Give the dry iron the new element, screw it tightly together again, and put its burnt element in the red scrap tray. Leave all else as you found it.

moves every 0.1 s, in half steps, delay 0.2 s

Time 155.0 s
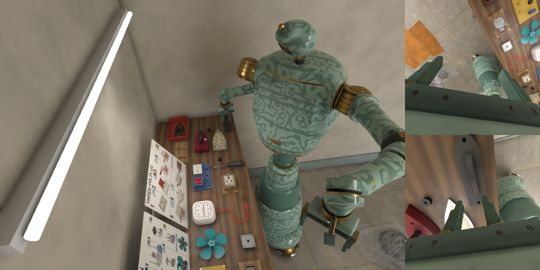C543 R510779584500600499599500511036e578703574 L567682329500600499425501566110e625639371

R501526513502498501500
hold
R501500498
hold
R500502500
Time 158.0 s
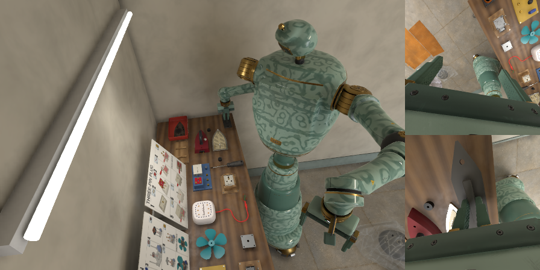C543 R508777578500600501600499510014e578705573 L567682329500600499425501566110e625639371

R476498391498504499500e482544457
R478498394498504499500e476542455
R480498409500504500500
R486498429
R493496461497502501500
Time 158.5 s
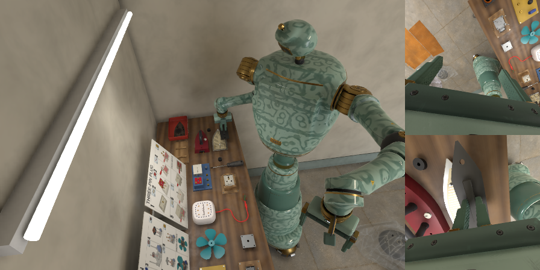C543 R502777551500600501600500506014e573715562 L567682329500600499425501566110e625639371

hold
hold
hold
hold
R500496500
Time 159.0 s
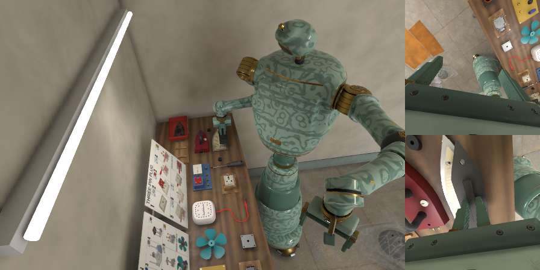C543 R501777546500600500600500505014e572717560 L567682329500600499425501566110e625639371

R491498501
R474498501
R465500502
R469502503
R480504501502500501500
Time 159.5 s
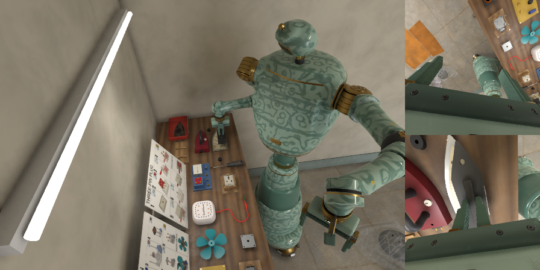C543 R497778546500600500600500505014e567718560 L567682329500600499425501566110e625639371

R493506502
R500506500
hold
hold
hold
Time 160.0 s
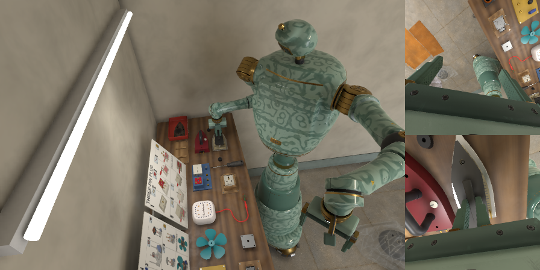C543 R494780546500600500600500505014e565720560 L567682329500600499425501566110e625639371

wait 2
R502502501e500504494
R502508501
R502510501
R502510501
hold
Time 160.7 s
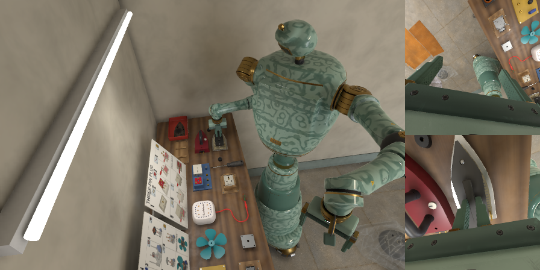C543 R494783546500600500600500505014e565720559 L567682329500600499425501566110e625639371

hold
hold
R500510500
R500524500
R502524501
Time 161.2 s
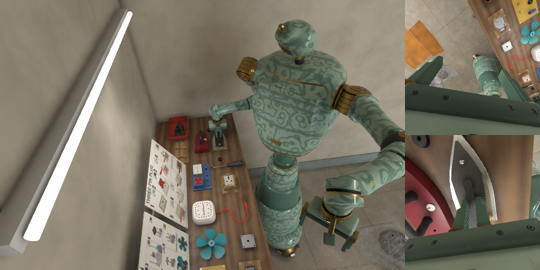C543 R494785546500600501600500505014e565720559 L567682329500600499425501566110e625639371

R502516501
R502506501
hold
hold
R502504501500500500514
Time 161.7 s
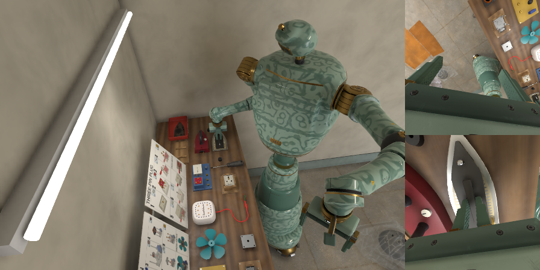C543 R494789546500600500600500505014e564720559 L567682329500600499425501566110e625639371

hold
R500502500
hold
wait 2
R500472500
R498444499e504498501
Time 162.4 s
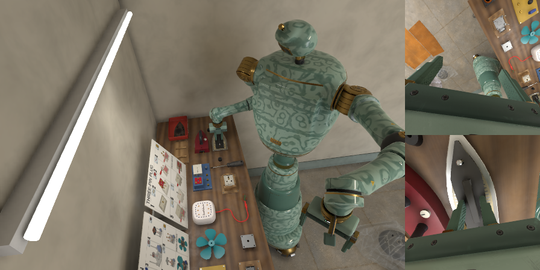C543 R494789546500600500600500505028e564720559 L567682329500600499425501566110e625639371

R485426499e490502503
R468420499e468508505
R441432497
R418454497500500500516
R405474497
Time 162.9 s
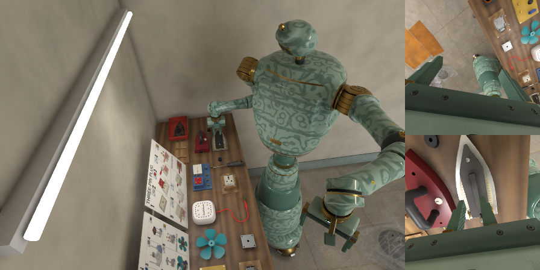C543 R490773546500600500600500505028e558722561 L567682329500600499425501566110e625639371

R405488497e401512496
R420494498e418508491
R441496499e439502492
R468496499
hold
